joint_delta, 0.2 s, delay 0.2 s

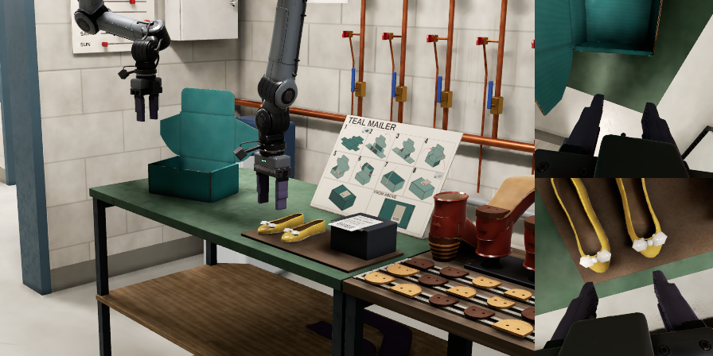R joints -50 71 -42 92 4 -14 94, -47 -500 906, 0 0 -100, -32 -95 0, 68. L joints 36 40 -93 125 -80 -56 81, 162 150 1037, 0 0 -100, -100 0 0, 47. Torso joints 729. Base. Camera -1576 -1623 1405, 78 58 -23, 60 -80 1

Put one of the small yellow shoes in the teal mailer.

R498501501499501502506500 L499498500499501500500500 B500530573
